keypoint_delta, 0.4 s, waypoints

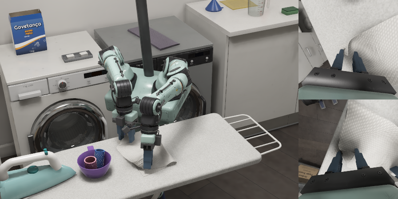R -127 1099 1626, 1 100 -6, 88 -4 -48, 40. L -38 1096 1441, -7 95 -30, 12 31 94, 30. Camera 2002, -1 49 87, 100 3 0

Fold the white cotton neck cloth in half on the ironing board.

R498481505495501503502501499 L503484500499498491499494492
